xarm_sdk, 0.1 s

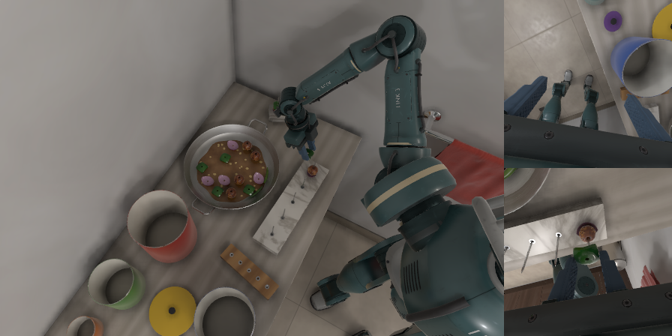R 81 -503 144, -22 35 -91, -85 -52 1, 32. L 480 -12 302, 0 0 -100, 0 -100 0, 110. Base. Camera 474 -89 1083, -20 -41 -89, -91 42 1
right.set_servo_cartesian([81.4, -502.5, 144.1, 179.4, 24.3, -58.7])
right.set_gripper_position(250)
left.set_servo_cartesian([480.5, -11.6, 302.4, -180.0, 0.1, 0.1])
left.set_gripper_position(850)
base.move(0.0, 0.0, 0.0)

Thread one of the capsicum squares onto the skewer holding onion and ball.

right.set_servo_cartesian([70.3, -486.8, 142.1, 179.2, 25.0, -58.8])
right.set_gripper_position(244)
left.set_servo_cartesian([480.4, -11.5, 302.4, -180.0, 0.0, 0.1])
base.move(0.1, 0.3, 0.0)
